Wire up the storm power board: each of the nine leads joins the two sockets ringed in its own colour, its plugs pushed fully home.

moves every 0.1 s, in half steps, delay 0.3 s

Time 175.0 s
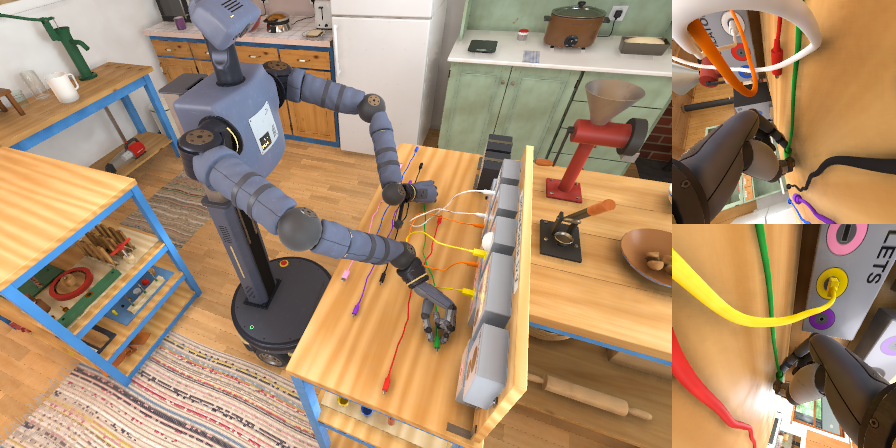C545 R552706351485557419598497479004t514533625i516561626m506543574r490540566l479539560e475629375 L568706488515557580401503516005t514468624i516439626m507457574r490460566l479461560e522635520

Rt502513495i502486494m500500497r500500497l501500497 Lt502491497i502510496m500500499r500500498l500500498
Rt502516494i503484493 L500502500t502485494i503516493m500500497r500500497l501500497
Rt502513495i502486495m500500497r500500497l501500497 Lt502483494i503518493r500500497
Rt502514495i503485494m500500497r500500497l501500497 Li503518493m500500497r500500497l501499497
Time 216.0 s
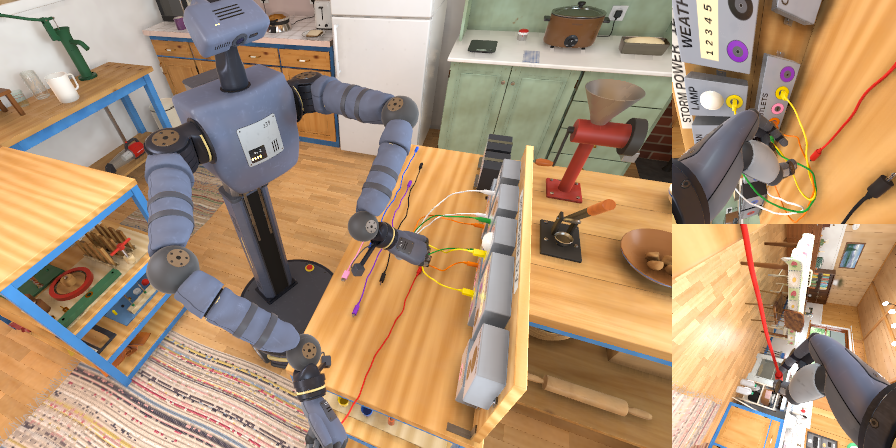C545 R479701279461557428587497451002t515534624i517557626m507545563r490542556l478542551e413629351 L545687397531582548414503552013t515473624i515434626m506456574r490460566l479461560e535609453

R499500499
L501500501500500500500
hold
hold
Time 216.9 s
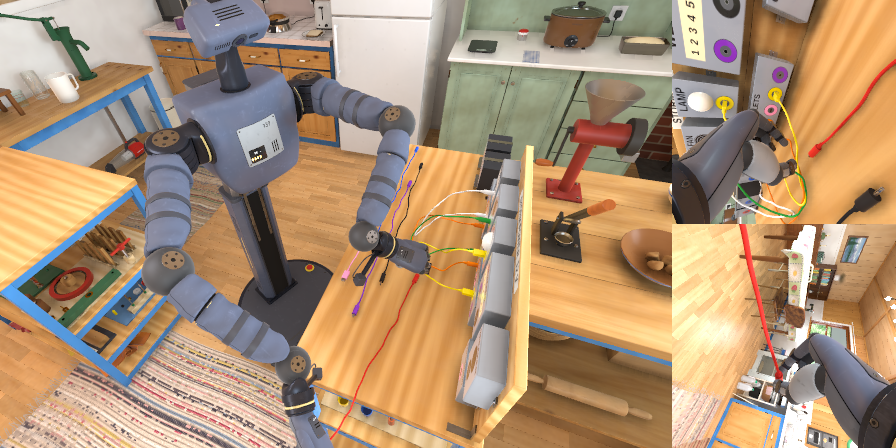C545 R474701274460557428586497449002t515534624i517557626m507545563r490542556l478542551e411630350 L545691395531582548413503550013t515473624i515434626m506456574r490460566l479461560e534613451

hold
L499518499513500493500
L497536494525500485500
Rt502509497i500492497m500500501 L495546491532500481500
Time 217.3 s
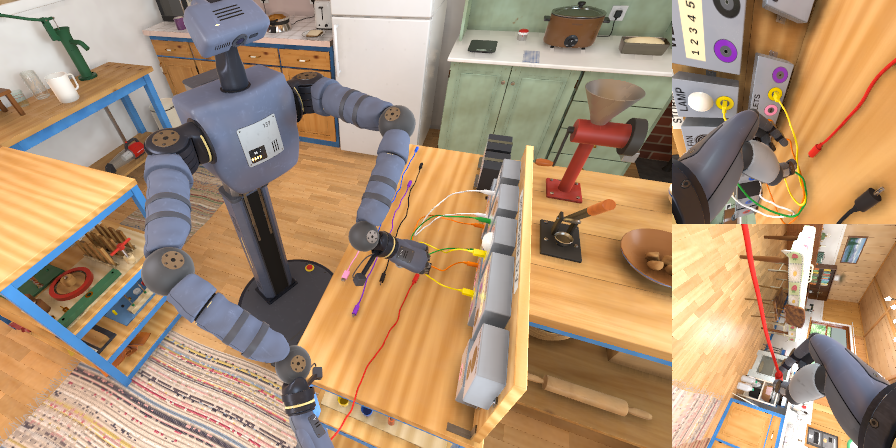C545 R474701274460557428586497449002t515534624i517557626m507545563r490542556l478542551e411630350 L545691395531582548413503550013t515473624i515434626m506456574r490460566l479461560e534613451

R499500499 L496544490530500483500e443570463
L496542493525502485500e451572477
L497540500519502488500e457566483
L499532501510502493500e472548493
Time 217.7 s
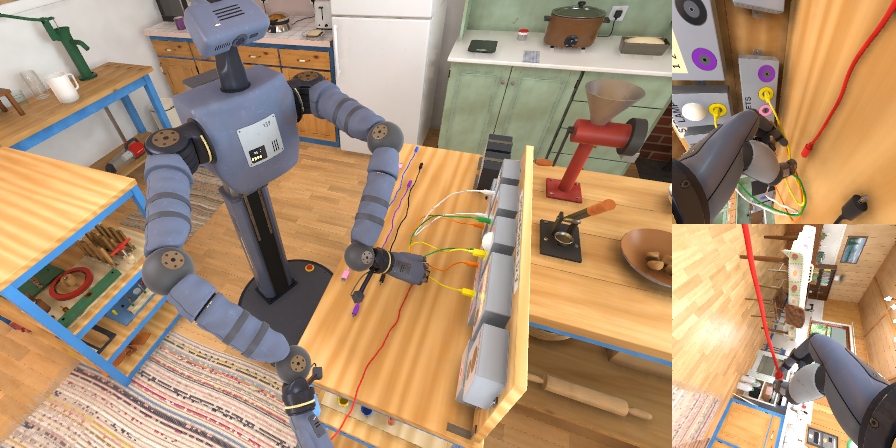C545 R474701274460557428586497449002t515534624i516557626m507545563r490542556l478542551e411630350 L545698394539568562414503550013t515473624i515434626m506456574r490460566l479461560e526620444

L499524501503500497500e486532499
hold
L500504500500500500500
hold
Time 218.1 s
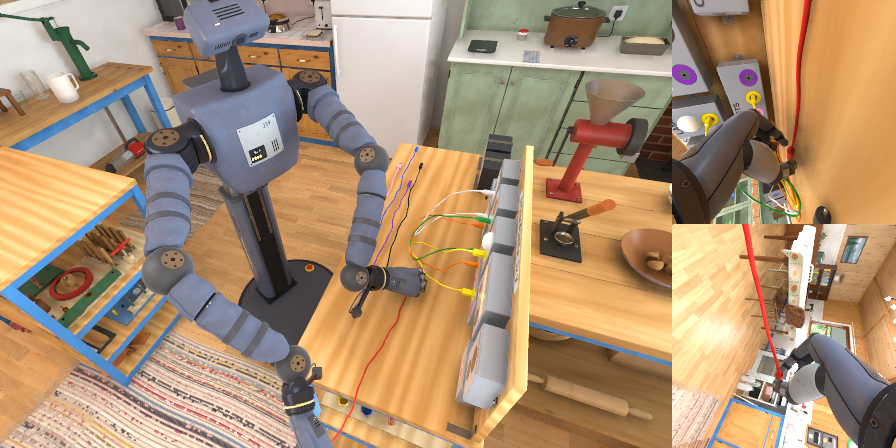C545 R474701274460557428586497449002t516535624i516558626m507545564r490542556l478542551e411630350 L545705394543558569414503551013t515473624i515434626m506456574r490460566l479461560e517634440

hold
Lt502497501i501506500
Lt502496501i501507500
Lt502495500i501508499e503506503
Lt502493499i501508499
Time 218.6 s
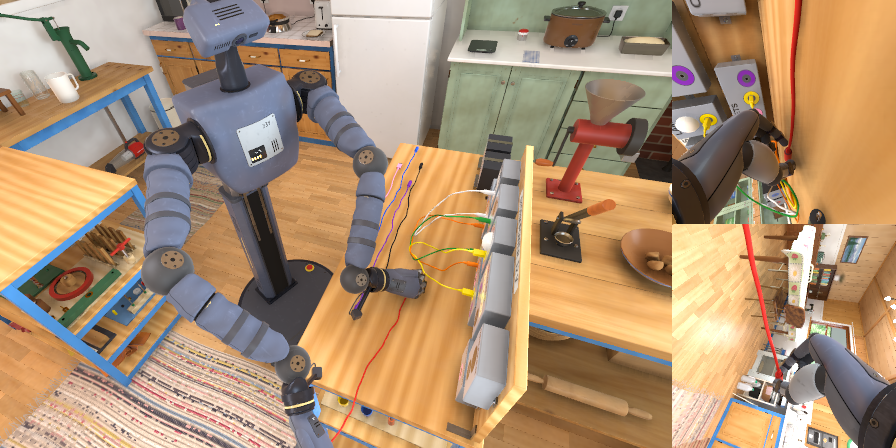C545 R474701274460557428586497449002t516535624i516558626m507545564r490542556l478542551e411630350 L544706394543557570414503551013t513472624i515434626m506456574r490460566l479461560e516635440

Lt502493500i501507500
Rt500508498 Lt501495500i501506500
L499502501t501497499i501505498
Lt502491496i502511495m500500498r500500498l500500498
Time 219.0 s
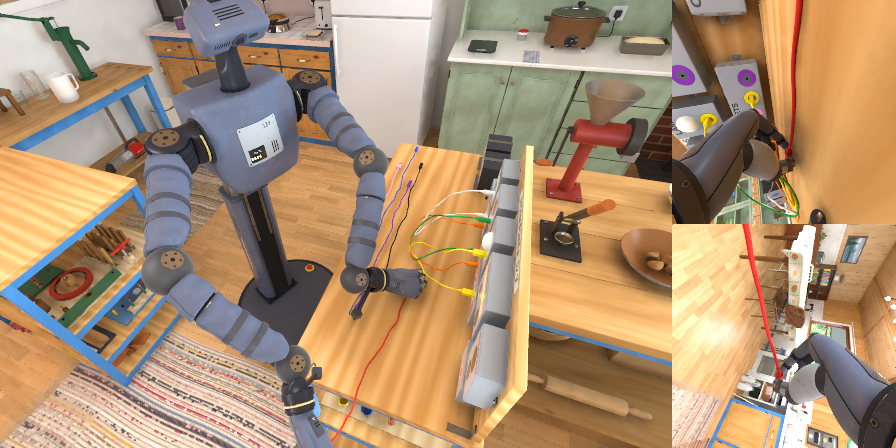C545 R474701274460557428586497449002t516535624i516558626m507545564r490542556l478542551e411630350 L545706394543557570414503551004t514467624i516441626m506456574r490460566l479461560e516636441

Lt502485494i503517492m500500497r500500497
Lt502483494i503518493m500500497r500500497l501500497
Lm500500497r500500497l501499497
Lm500500497r500500497
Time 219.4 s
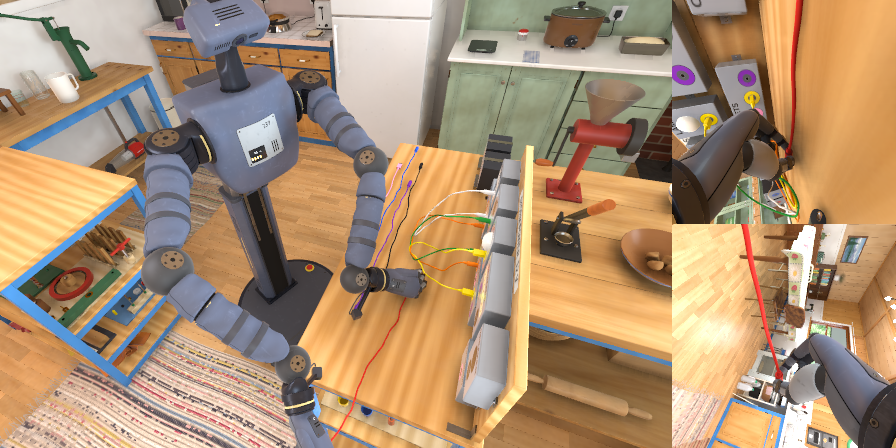C545 R474701274460557428586497449002t515534624i516558626m507545564r490542556l478542551e411630350 L545706394543557570414503551002t514466624i516443626m506456573r490460565l479461558e516636441

Lm500500497r500500497l500500498
Lm500500497r500500497l500500498
hold
Lm500500497r500499498l500499498
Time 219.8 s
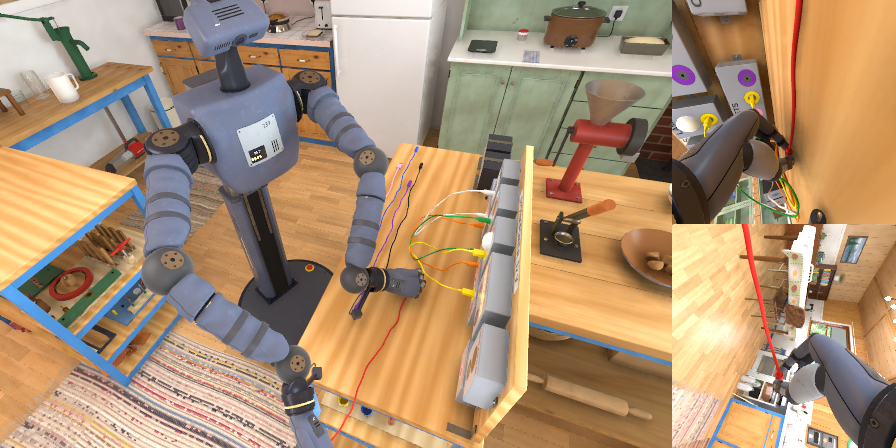C545 R474701274460557428586497449002t515534624i516558626m507545564r490542556l478542551e411630350 L545706394543557569414503551001t514466624i516443626m506456569r490460561l479460555e516636441

hold
Lm500500497r500499498l500499498
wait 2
R501472504 L500474500m500499499r499498499l500499499e517494509
R502444511 L499444501e533486521
R511432536500496500500t500509497i502491497 L504416507500502500500t502489497i502511496e544468521
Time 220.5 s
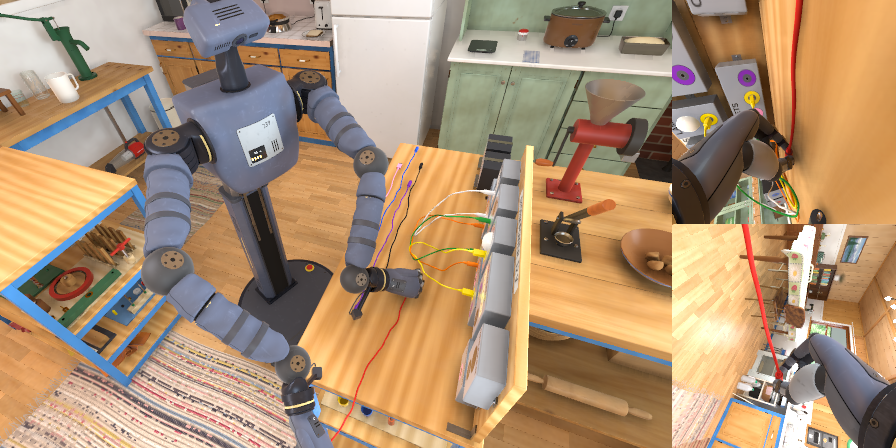C545 R474701274460557428586497449002t515534624i516558626m507545564r490542556l478542551e411630350 L545706394543557569414503551001t514466624i516443626m506456564r490459557l478459551e516636441

R522440567500492500500t499509497 L508410520500504500500t502490497i502510496e552446523
R527448584500490500500e482458492 L518424546500510500500t502489497i502512496e569440545
R529452587500490500500t500511497i501489497m500500499 L528444572500516500500t502486496i502513495e582446571
R531456589500488503500t502513496i502487496 L535454585500520500500t502485495i502515494e578438578
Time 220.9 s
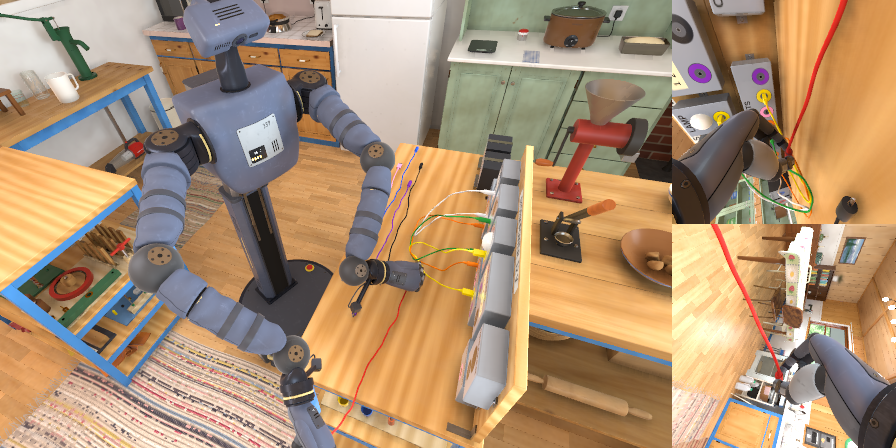C545 R475692277461558428587497451002t515534624i516558626m507545564r490542556l478542551e407623348 L545696394544557569415503552002t514466624i516444625m506455563r490457556l478458551e522633444

R531458592500488503500t503514496i502485495 L538458588503522500500t502483494i503517493e568430582
R526464593500484500500t503516495i503484494r500501499e501484499 L534462580503526500500e556434584
R526470593500480500500t503517494i502482493l500500499e497484500 L528470572503532500500t502486496i502514495e548444587
R525476594501476501500e500484500 L525476562501534501500t502491497i502509497e540462591
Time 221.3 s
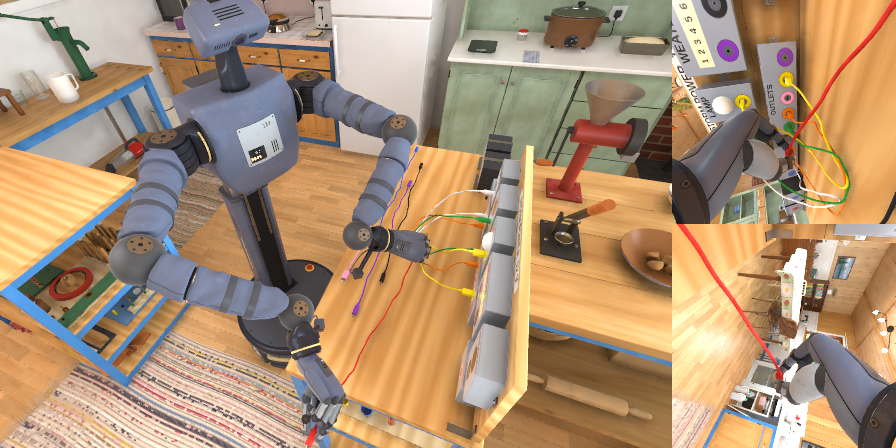C545 R482682296467557425591497458001t513535624i516558626m507545563r490542556l478542551e404615347 L550682407552558563421504561002t514466624i516444625m506455563r490457556l478458551e538619457

R526478596501474501500t503517494e503484500 L522478553501534501500t501493498i501507498e535474593
R526482599499472501500t503515495i503484494e507492502 L521482549501534501500l501500501
R526480599500472500500t503510497i502489496e510486502 L521482546500536500500
R525482597501472501500t502508498i501492497 L520484545501536499500m500501500e519492611
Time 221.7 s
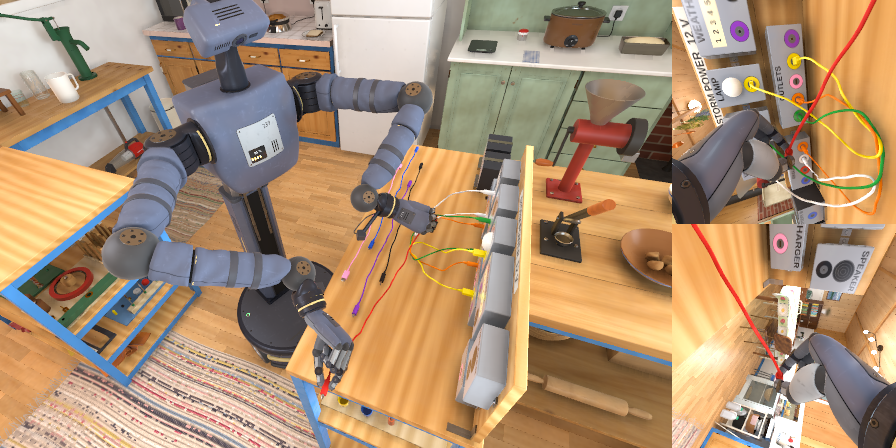C545 R488674316478557421596497472001t513535624i516557626m507545563r490543556l478542551e404611347 L558675422565557551437503578002t515466624i516443626m506455563r490457556l478458551e549607476

R523480596501472501500t502510497i501490496 L521484543501534499500e514506624
R525482597500472500500t501508497i501492497l501500501 L522484545501534501500e502512632
R526482596500474500500r500500501 L522482545501536501500t501491497i502510496e489514638
R524484587499474501500 L520484545500536500500t501492498i502509497e478518644
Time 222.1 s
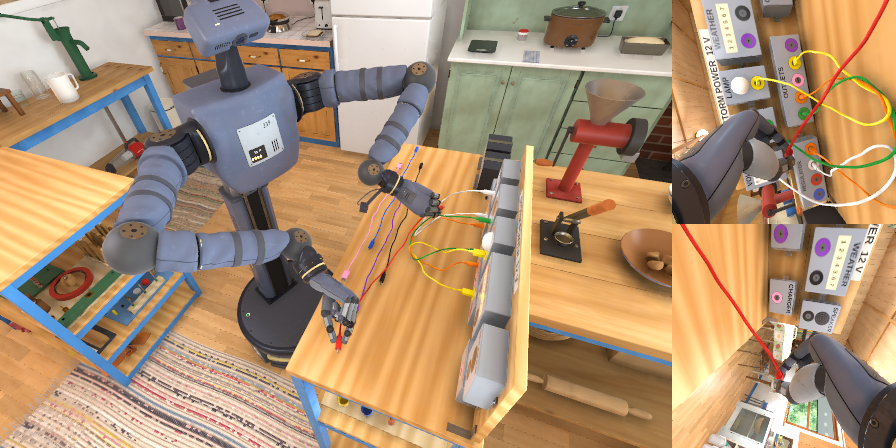C545 R494670337495557418600498493001t514535624i516558626m507545563r490543556l478542551e406609347 L562671432576557532460502592002t515466624i516443626m506455563r490457556l478458551e554603498

R520484577499476501500m500500501 L521484543500534500500t501490497i502510496e465524639
R517486566501480501500 L522484545500534500500t501488497i501512496e451528635
R514490553501484501500 L521484540500534500500t502486496i502513495e445526620
R507494531 L513490526500522500500t502484495i502515494
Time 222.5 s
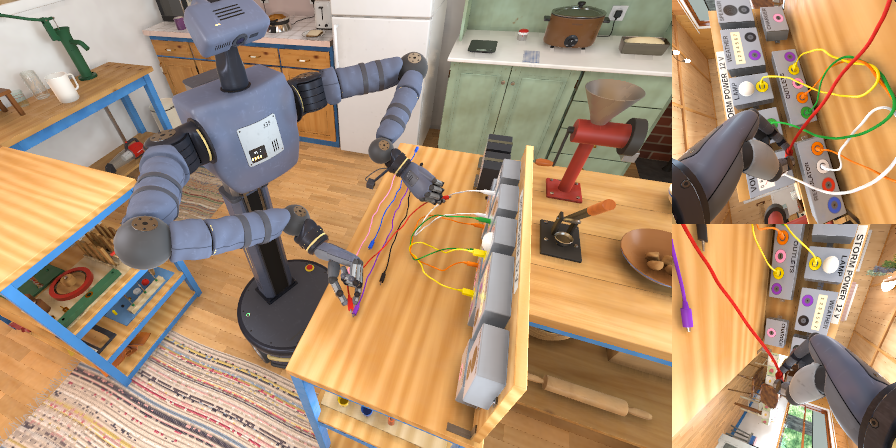C545 R500667357511556418599498513002t514535624i516558626m507545563r490543556l478542551e411607348 L567667440581557512485501599002t515466624i516444625m507455563r490457556l478458551e553607527

Lt502483494i503517493
R500502497501500499500 L500500497t502486495i503514494
Lt501491497i501509497m500499499l500500499
Lt501493498i501507498
